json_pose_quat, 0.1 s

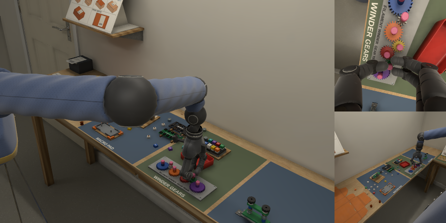R 755 -407 839, 0 0 -100, 83 56 0, 5, tips 0 -16 158, 15 10 159, -15 14 160. Base. Camera 224 -1320 1699, 37 79 -49, 91 -42 1
{"arm": {"position": [0.755, -0.407, 0.839], "rotation": [0.002, -0.467, -0.884, 0.001], "gripper": 0.005, "thumb": [0.000, -0.016, 0.158], "index": [0.015, 0.010, 0.159], "middle": [-0.015, 0.014, 0.160]}, "base": [0.000, 0.000, 0.000]}

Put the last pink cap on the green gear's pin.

{"arm": {"position": [0.755, -0.407, 0.835], "gripper": 0.002, "thumb": [0.000, -0.014, 0.157], "index": [0.015, 0.009, 0.159], "middle": [-0.015, 0.013, 0.160]}}
